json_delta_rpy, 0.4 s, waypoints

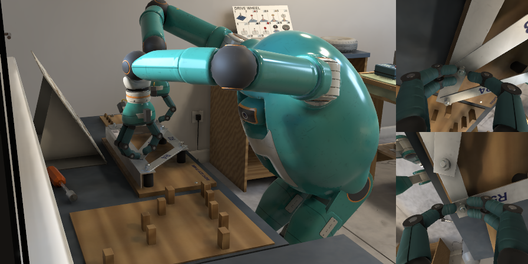R 384 -197 56, 0 0 -100, 96 -29 0, 16, tips 0 -17 130, 12 16 131, -12 16 131. L 512 86 56, -1 0 -100, -95 -33 1, 17, tips 0 18 129, 12 -16 131, -12 -16 130. Base. Camera 830 1262 504, -36 -88 -30, -93 37 1

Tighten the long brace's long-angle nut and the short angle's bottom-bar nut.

{"right": {"position": {"x": -3.1, "y": -0.9, "z": -0.3}, "rotation": {"roll": 0.0, "pitch": 0.1, "yaw": 50.0}, "thumb": {"thumb_x": 0.0, "thumb_y": -0.7, "thumb_z": 0.0}, "index": {"index_x": 0.0, "index_y": -0.3, "index_z": 0.2}, "middle": {"middle_x": 0.0, "middle_y": 0.4, "middle_z": -0.1}}, "left": {"position": {"x": -2.1, "y": -3.9, "z": -0.5}, "rotation": {"roll": 0.0, "pitch": 0.0, "yaw": 49.3}, "thumb": {"thumb_x": 0.0, "thumb_y": -0.1, "thumb_z": 0.0}, "index": {"index_x": 0.0, "index_y": -0.6, "index_z": 0.6}, "middle": {"middle_x": 0.0, "middle_y": -0.3, "middle_z": 0.1}}, "base": {"forward": 0.0, "left": 0.1, "turn_left": 0.0}}
